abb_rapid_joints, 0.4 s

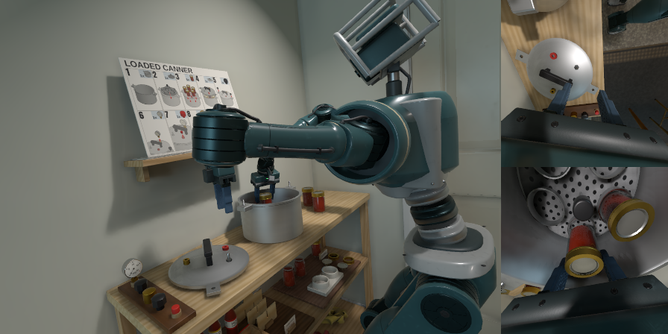R joints 108 4 -121 80 -86 68 -82, 541 -18 121, 30 -15 -94, 40 91 -2, 57. L joints 116 70 -108 114 -79 93 -68, 395 329 202, -2 1 -100, -94 35 2, 50. Torso joints 373. Base. Camera -151 789 397, 68 -73 -13, -74 -67 -12
T_ROB_R: MoveAbsJ [107.8,3.7,-120.9,79.8,-86.0,68.0,-82.3], vmax, fine, tool0;
T_ROB_R: g_MoveTo 57.1;
T_ROB_L: MoveAbsJ [115.6,70.3,-108.1,113.7,-79.5,93.1,-68.3], vmax, fine, tool0;
T_ROB_L: g_MoveTo 50.2;
Set_torso [372.8];
Set_base [0.0,0.0,0.0];

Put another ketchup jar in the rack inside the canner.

T_ROB_R: MoveAbsJ [105.4,3.3,-122.2,79.7,-88.3,65.7,-80.5], vmax, fine, tool0;
T_ROB_R: g_MoveTo 47.1;
T_ROB_L: MoveAbsJ [115.6,70.4,-108.1,113.8,-79.5,93.1,-68.3], vmax, fine, tool0;
Set_base [-0.1,0.0,0.0];
